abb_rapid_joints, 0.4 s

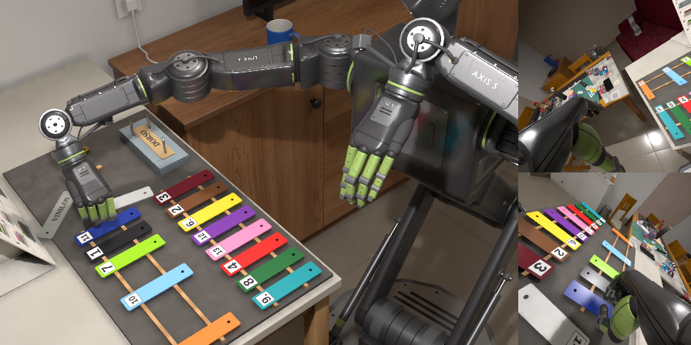R joints 90 48 -103 27 137 -91 -102, 537 -464 887, -1 -2 -100, 19 98 -2, 2, tips 18 35 107, 18 59 108, 6 43 74, -10 40 66, -22 39 60. L joints 131 36 -79 115 99 -101 80, 366 92 1191, 0 0 -100, -100 0 0, 96, tips 15 12 123, 21 -106 124, 4 -106 125, -13 -107 122, -28 -104 102. Torso joints 362. Base. Camera 1088 570 1945, -53 -54 -65, -67 74 -6
T_ROB_R: MoveAbsJ [89.5,47.7,-102.8,27.0,136.7,-91.5,-102.0], vmax, fine, tool0;
T_ROB_R: g_MoveTo 1.7;
T_ROB_R: Set_thumb [17.5,34.5,106.7];
T_ROB_R: Set_index [18.1,59.2,108.2];
T_ROB_R: Set_middle [6.4,43.3,74.2];
T_ROB_R: Set_ring [-10.0,40.1,66.4];
T_ROB_R: Set_little [-21.6,39.0,59.9];
T_ROB_L: MoveAbsJ [130.9,35.6,-78.6,114.8,98.8,-101.1,80.4], vmax, fine, tool0;
T_ROB_L: g_MoveTo 96.0;
T_ROB_L: Set_thumb [15.0,12.0,123.1];
T_ROB_L: Set_index [21.1,-105.7,124.2];
T_ROB_L: Set_middle [4.0,-106.2,125.3];
T_ROB_L: Set_ring [-12.5,-106.9,121.5];
T_ROB_L: Set_little [-28.1,-104.4,102.2];
Set_torso [362.0];
Set_base [0.0,0.0,0.0];

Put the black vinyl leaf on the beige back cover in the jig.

T_ROB_R: MoveAbsJ [91.6,51.6,-102.2,39.6,135.0,-86.4,-94.9], vmax, fine, tool0;
T_ROB_R: g_MoveTo 25.3;
T_ROB_R: Set_thumb [16.7,18.5,106.6];
T_ROB_R: Set_index [16.1,75.2,107.2];
T_ROB_R: Set_middle [6.5,43.4,73.4];
T_ROB_R: Set_ring [-10.7,40.0,65.9];
T_ROB_R: Set_little [-21.4,39.0,60.0];
